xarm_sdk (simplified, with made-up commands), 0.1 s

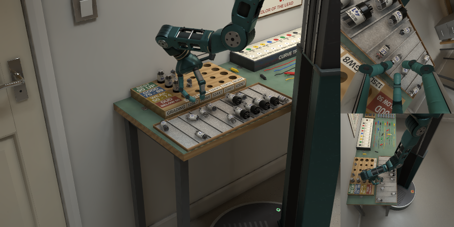R 269 -134 70, -25 47 -85, 61 76 24, 26, tips 0 -22 153, 19 11 153, -19 11 152. Base. Camera 450 1356 859, -4 -87 -49, -100 8 -4
arm.set_servo_cartesian([269.1, -134.0, 70.4, 164.1, -28.3, 148.8])
arm.set_gripper_position(152)
arm.move_thumb(0.0, -21.6, 152.7)
arm.move_index(18.5, 10.7, 153.0)
arm.move_middle(-18.7, 10.8, 152.3)
base.move(0.0, 0.0, 0.0)

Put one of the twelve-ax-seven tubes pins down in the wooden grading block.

arm.set_servo_cartesian([268.5, -132.6, 65.3, 164.0, -29.2, 148.4])
arm.move_thumb(0.0, -21.7, 152.6)
arm.move_index(18.1, 10.3, 153.0)
arm.move_middle(-19.0, 10.5, 152.3)
